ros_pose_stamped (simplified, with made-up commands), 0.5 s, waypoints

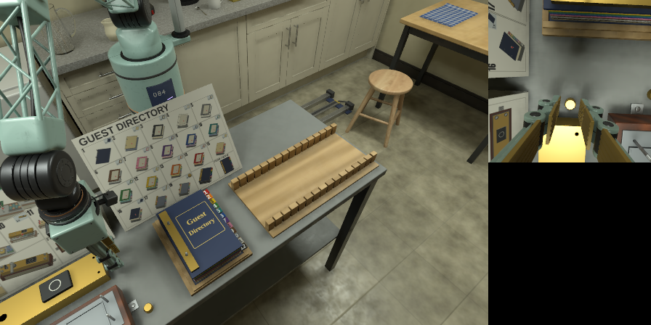R 829 -434 896, -1 0 -100, 100 -9 -1, 34. Base. Camera 1310 -313 1618, -56 36 -74, 57 82 -4
pose: {position: {x: 0.8294, y: -0.4339, z: 0.8964}, orientation: {x: -0.739, y: -0.674, z: 0.002, w: 0.003}}
gripper: {position: 0.0342}
base: {forward: 0.0000, left: 0.0000, turn_left: 0.000}

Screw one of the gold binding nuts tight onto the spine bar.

pose: {position: {x: 0.8296, y: -0.4343, z: 0.8762}, orientation: {x: -0.739, y: -0.674, z: 0.001, w: 0.001}}
base: {forward: 0.0000, left: 0.0002, turn_left: 0.000}
